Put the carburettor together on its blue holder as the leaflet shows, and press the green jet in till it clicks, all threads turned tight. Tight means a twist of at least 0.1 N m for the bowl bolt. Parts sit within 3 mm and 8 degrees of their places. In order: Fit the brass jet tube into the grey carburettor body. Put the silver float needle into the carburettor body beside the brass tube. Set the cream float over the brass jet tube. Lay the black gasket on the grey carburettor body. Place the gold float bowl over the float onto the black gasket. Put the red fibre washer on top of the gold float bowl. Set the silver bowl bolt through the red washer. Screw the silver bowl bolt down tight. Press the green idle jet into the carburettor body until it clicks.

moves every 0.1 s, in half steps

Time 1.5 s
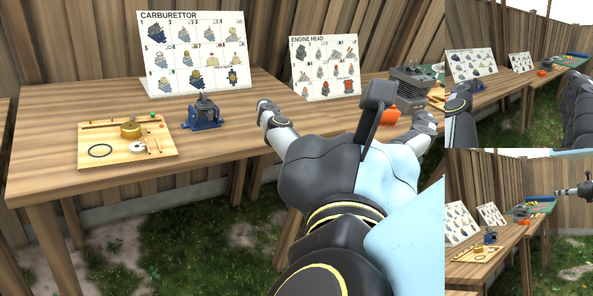C535 R541552332527507596596502472152t500408676i530590678m500590678r470590678e579447277

hold
Ri500503499r500503499
Ri500513494r500513494
Ri500520490r500520490
Ri500527483r500527483
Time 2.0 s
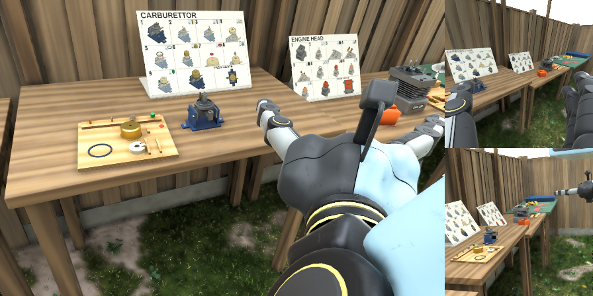C535 R541552332527507596596502472152t500408676i530606671m500590678r470606671e579447277

Ri500521485r500521485
Ri500514489r500514489
Ri500507494r500507494
hold
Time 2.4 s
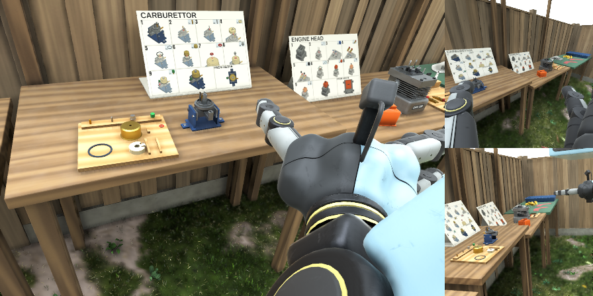C535 R541552332527507596596502472152t500407676i530623658m500590678r470623658e579447277

hold
R495502504497498499500t500504500m500497500
R487504511495498498500t500507500m500493500
R472510523490494495500t500510500m500490500
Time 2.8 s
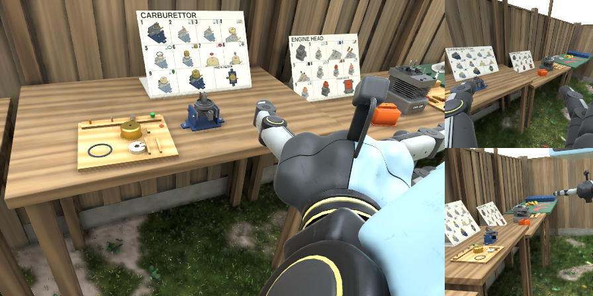C535 R540553333527508596596501473151t500411676i530625657m500586679r470625657e579447279

R456516536485490493500t500510499m500490499
R440522550479488491500t500509499m500490499
R427526562474484488500t500508500m500490500
R421530568471482485500t500507500m500490500
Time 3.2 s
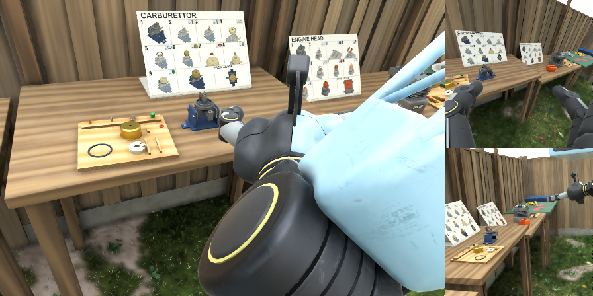C535 R526558344518522596598490484124t500424676i530625657m500571678r470625657e577446292

R418530571471480485500t500506500m500489500
R418530571471480485500t500507500m500489500
R417530570469478486500t500507500m500489500
R417530570470478488500t500508499m500489500
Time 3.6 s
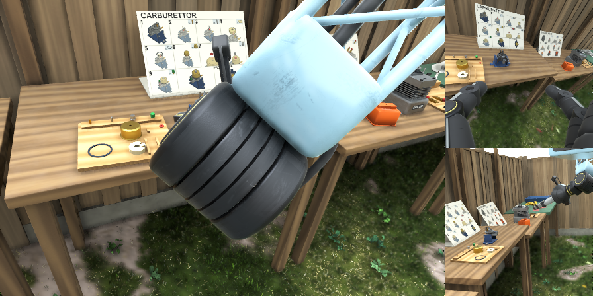C535 R509565359508539592597477501103t500431676i530625657m500558678r470625657e567443316

R415530570472476487500t500508499m500489500
R418528571474476488500t500509500m500489498
R418528571474474488500t500509500m500489492
R418530571474474488500t500510500m500489487
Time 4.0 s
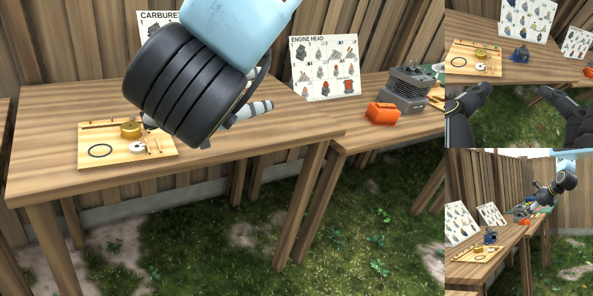C535 R492572373497555584593471523078t500441676i530625657m500542673r470625657e551435338

R418530571474472488500t500509500m500489485
R418530571475472490500t500509499m500490490
R418530571475472490500t500510494m500490495
R418530571475472490500t500511490m500490499
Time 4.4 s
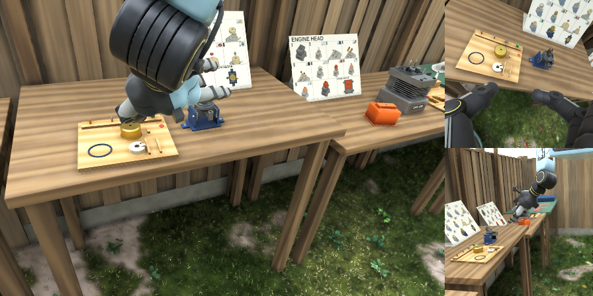C535 R475579388486568571584470545053t500453673i530625657m500529660r470625657e530426355

R418530571478470491500t500511486m500490500
R418530571478468493500t500510487m500489500
R420530571478468493500t500510492m500495500
R419528573481468494500t500508496m500495499
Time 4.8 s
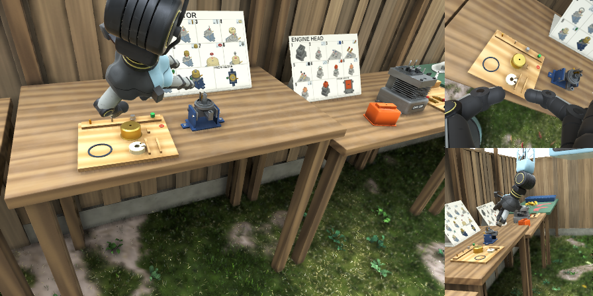C535 R458586402475579556570475567029t500467658i530625657m500519660r470625657e511420365

R416530572481468494500t500506499
R418532571482468496500t500505501m500498500
R420532573482466496500t500506501m500499500
R420532573482466498500t500506500
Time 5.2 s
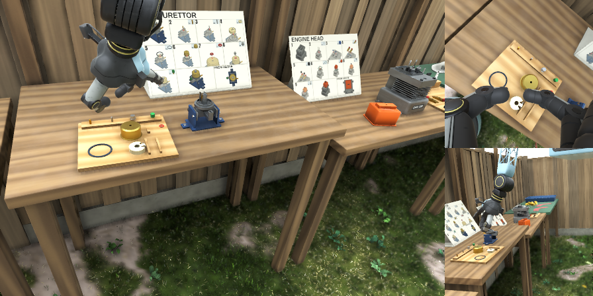C535 R440593417466586539551482584020t500473658i530625657m500517660r470625657e499422371

R419530573483466500500t500506500
R418532571484466502500t500505500
R420532571484466502500t500505500
R427538566486468503500t500501499i500499501m500498499r500499501
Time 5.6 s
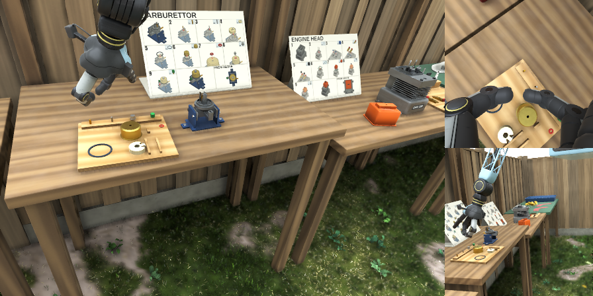C535 R423599431459589519529494595014t500479658i530625657m500517660r470625657e498436376

R433546561489472504500t500502498i500494505m500495498r500494505
R449558547491480504500t500500499i500501500m500500501r500501500
R464564530494486502500t500502499i500500501m500498499r500500501
R480560516t500501501i500503498m500502501r500503498
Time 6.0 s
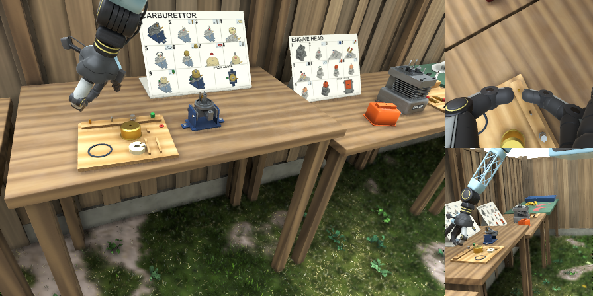C535 R413612440455589507516500599011t500480657i530624658m500514659r470624658e497458380

R491546505501498502500i500501499r500501499
R498526501m500502501
hold
R500502500
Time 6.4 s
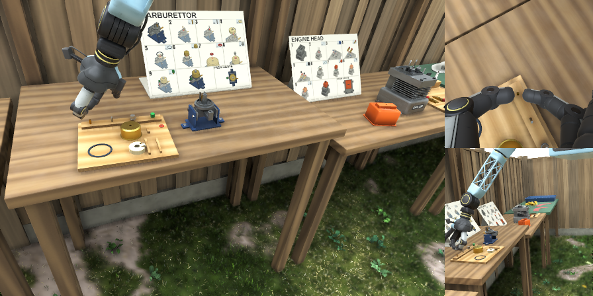C535 R413616440455589507516500599012t500481658i530625657m500516660r470625657e496466381

hold
hold
R504504500
R508514499
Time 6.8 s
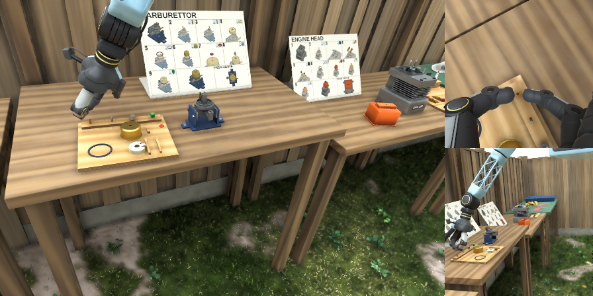C535 R413617440455589507516500599012t500481658i530625657m500516660r470625657e496466381

R509524496
R507530497
R506526498
R502518499
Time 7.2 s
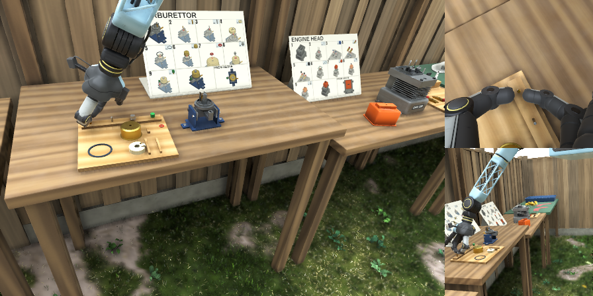C535 R415623439455589507516500599012t500481658i530625657m500516660r470625657e497471380

R501508502501500497500
R500506500
R500504500
hold
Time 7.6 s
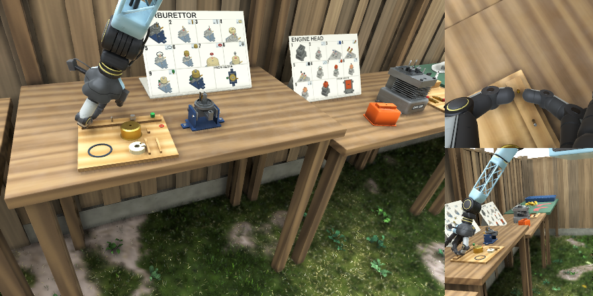C535 R415624440456589507516500599012t500481658i530625657m500516660r470625657e496471381

R500500500t500501500
Rt500504500m500496500
Rt500505500m500495500
Rt500505500m500495500
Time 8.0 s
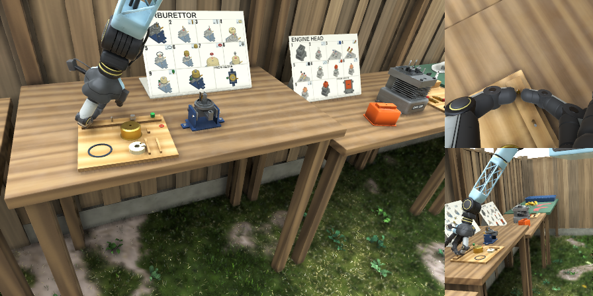C535 R415624440456589507516500599005t500484658i530625657m500513660r470625657e496471381

Rt500504500m500495500
Rt500504500m500495500
Rt500504500m500496500
Rt500504500
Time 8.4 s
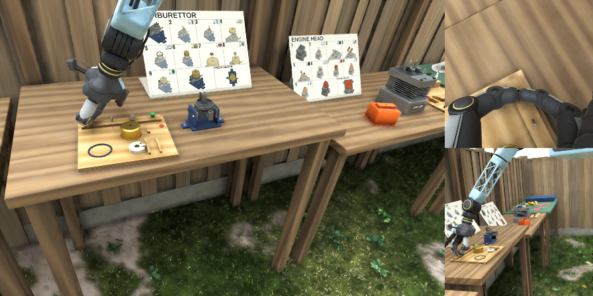C535 R415624440456589507516500599000t500488659i530625657m500509661r470625657e496471381

Rt500501499i500498501m500497498r500498501
Rt500501497i500493506m500494496r500493506
Ri500493506r500493506
Rt500504498i500492506m500493497r500492506
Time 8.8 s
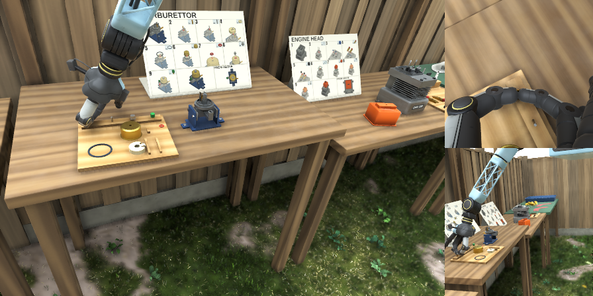C535 R415624440456589507516500599000t500487658i530618662m500508660r470618662e496471381

R500492500i500492506m500494497r500492506
R500480500i500492506r500492506
R509460501500502500500i500492505r500492505
R520440501500508500500i500492505r500492505
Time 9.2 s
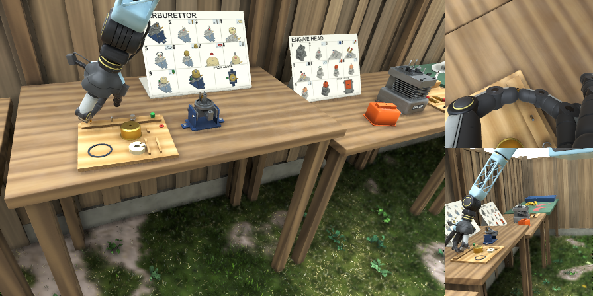C535 R416618440456589508517500599000t500487659i530608669m500509661r470608669e496467381

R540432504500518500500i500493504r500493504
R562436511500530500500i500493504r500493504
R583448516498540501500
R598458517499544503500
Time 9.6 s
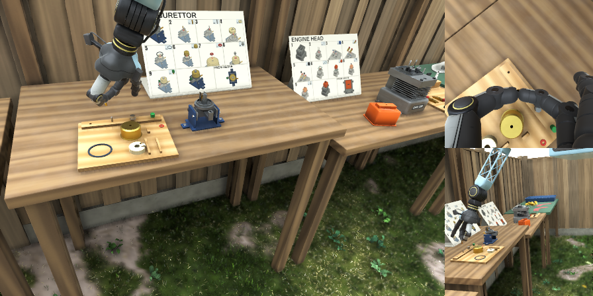C535 R427607442458589516535500594000t500487659i530601673m500509661r470601673e501452378

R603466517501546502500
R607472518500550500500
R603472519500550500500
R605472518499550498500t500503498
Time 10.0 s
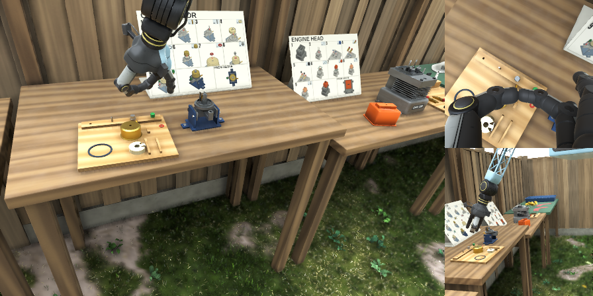C535 R451600447467589531568500573000t500488658i530600674m500507660r470600674e508441373

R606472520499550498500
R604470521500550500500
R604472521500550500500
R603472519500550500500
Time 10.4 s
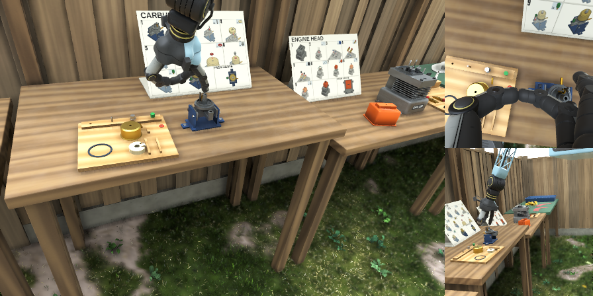C535 R474594451479589541590501544000t500488658i530600674m500507660r470600674e509431370

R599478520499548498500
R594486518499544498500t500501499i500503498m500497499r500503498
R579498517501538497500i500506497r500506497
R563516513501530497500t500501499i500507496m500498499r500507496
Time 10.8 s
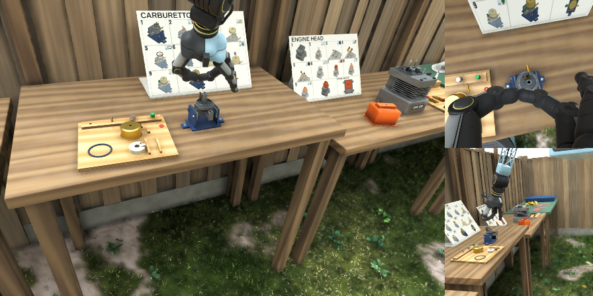C535 R492592455492589545599501516000t500488658i530605671m500507660r470605671e507427370

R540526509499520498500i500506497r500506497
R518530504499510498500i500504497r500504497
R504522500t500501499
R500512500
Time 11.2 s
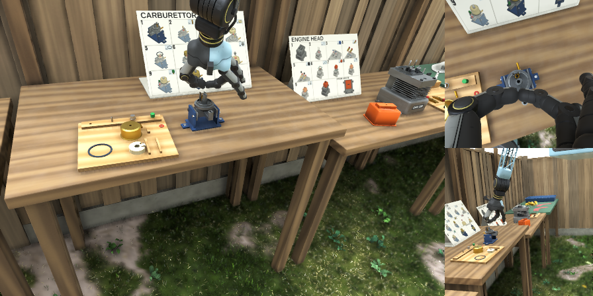C535 R496597456496589545600500509000t500488658i530609668m500508660r470609668e505431372

Ri500501499r500501499
hold
Ri500501500r500501500
R497494499t500500499i500503499m500499499r500503499
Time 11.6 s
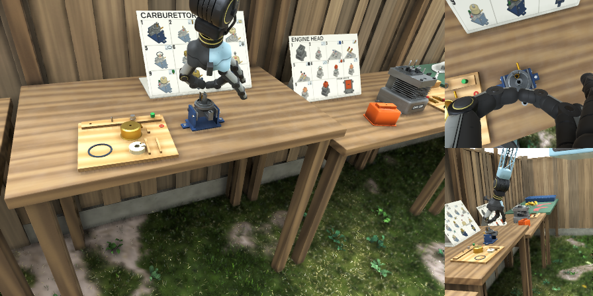C535 R496597456496589545600500510000t500487658i530611668m500507660r470611668e505431372

R497486499t500498499i500508495m500503499r500508495
R483482496496498500500t500496500i500512491m500507500r500512491
R465484492491494499500t500496500i500511491m500507500r500511491
R439492491484490497500m500505501
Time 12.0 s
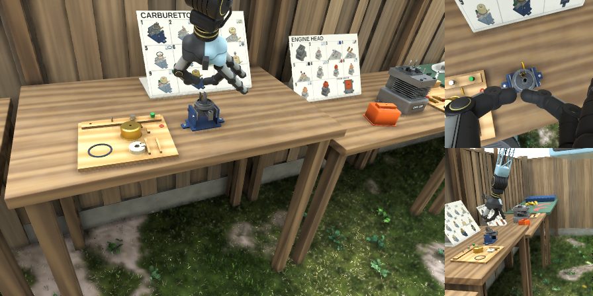C535 R491594455495591541599500512006t500484658i530623659m500514660r470623659e501428373

R420504485476488494500
R404514483472486493500i500502498r500502498
R397518483472484493500m500499500e371506531
R399520480471484492500e379514524
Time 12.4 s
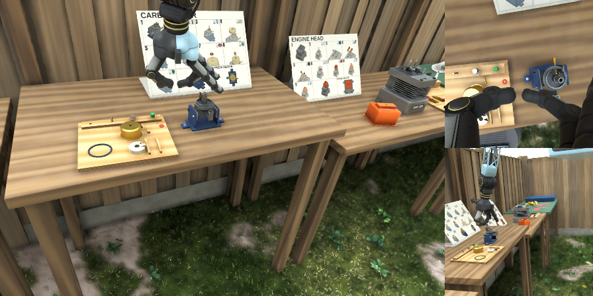C535 R472597451496597524597499523008t500483657i530622659m500515660r470622659e478427379

R401520480471484492500i500503497r500503497e382522521
R405528480472484493500
R415540483476486494500
R437556487482490496500m500501500
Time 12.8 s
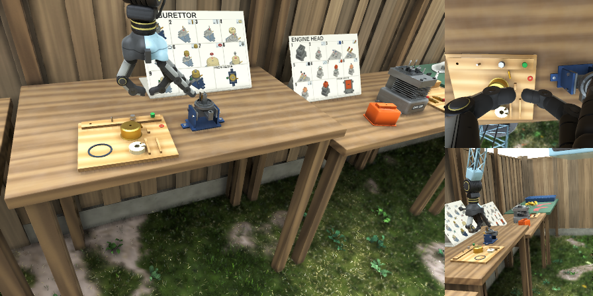C535 R454604446499600506594499533008t500483657i530622659m500514660r470622659e457433383

R457566493486492497500
R474570495
R484568497496498500500
R495556498
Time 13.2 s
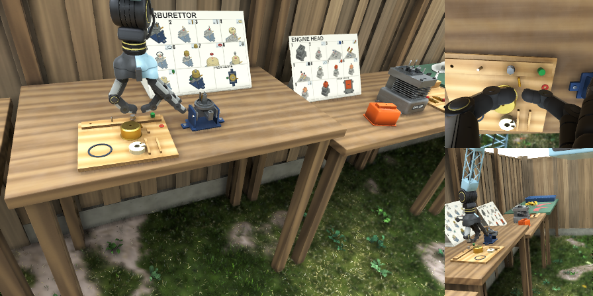C535 R449618445500600499594500535008t500483657i530622659m500515660r470622659e450447385

R498540501
R500524500
hold
hold
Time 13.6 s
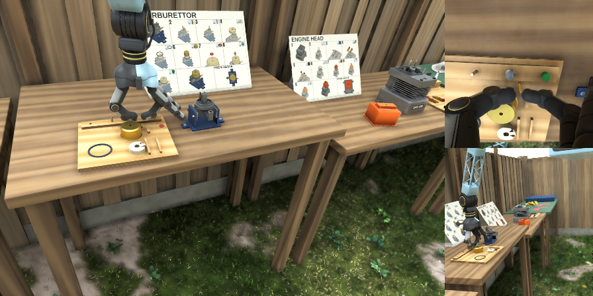C535 R449623445500600500594500535008t500483657i530622659m500515660r470622659e450453386

hold
R500500500
R500506500
R501512502502498499500
R503516501
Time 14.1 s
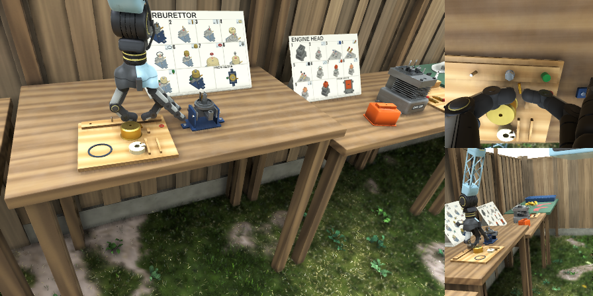C535 R449624445500600500593500536008t500483657i530622659m500515660r470622659e450454386

R502516499
R501518497
R500516500
R500512500
